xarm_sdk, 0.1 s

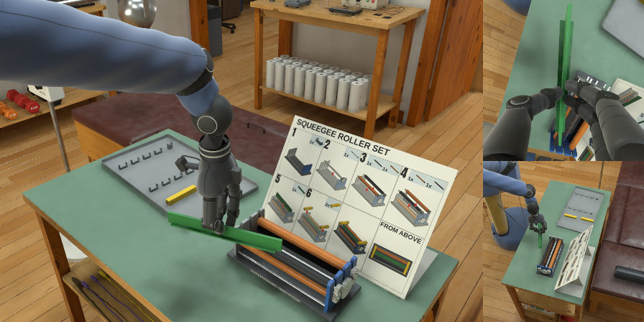R 212 -783 964, 8 -1 -100, 98 -17 8, 0, tips 0 -12 176, 15 11 178, -15 11 178. Base. Camera -485 -974 1548, 84 18 -51, 20 -98 -1
arm.set_servo_cartesian([212.5, -783.0, 964.0, 175.3, -0.4, 80.0])
arm.set_gripper_position(0)
arm.move_thumb(0.0, -11.6, 176.0)
arm.move_index(15.2, 10.9, 177.5)
arm.move_middle(-15.2, 10.8, 177.6)
base.move(0.0, 0.0, 0.0)

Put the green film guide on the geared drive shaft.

arm.set_servo_cartesian([209.5, -829.6, 965.4, 175.7, 0.1, 71.0])
arm.move_thumb(0.0, 8.3, 165.7)
arm.move_index(15.2, -4.2, 170.5)
arm.move_middle(-15.2, -4.7, 170.5)
base.move(-0.1, 0.0, 0.0)
